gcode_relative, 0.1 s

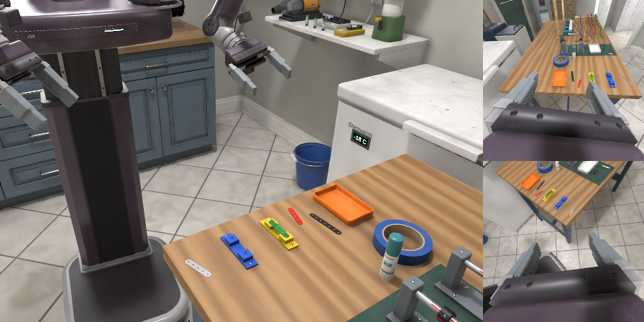R 366 -77 285, 38 56 -73, 83 -55 1, 94. L 290 393 252, 90 23 -38, 14 -96 -24, 94. Camera 1091 -52 565, -78 37 -51, 42 91 2

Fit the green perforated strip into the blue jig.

T1 G91 G1 X0.4 Y0.1 Z-0.1
T2 G91 G1 X20.2 Y-6.3 Z-10.5 A0.5 B2.8 C2.8 S94.0
